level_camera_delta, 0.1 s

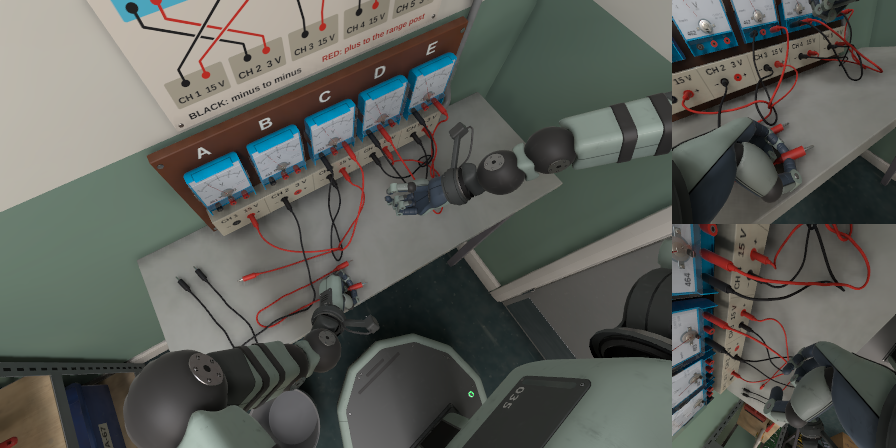R 87 588 295, -100 5 -4, 4 100 5, 11, tips 14 23 90, 14 57 91, 5 36 62, -8 34 55. L 32 764 159, 53 81 24, 41 1 -91, 2, tips 15 -28 90, 16 -47 91, 5 -37 58, -9 -34 53. Base. Camera 762, -1 93 38, 100 1 0

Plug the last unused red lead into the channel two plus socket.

R500500500500500500499t499500500i500499500m500500500r500500500 L501503498499500499499t500495498i501505497m500500498r500500498 B500500500
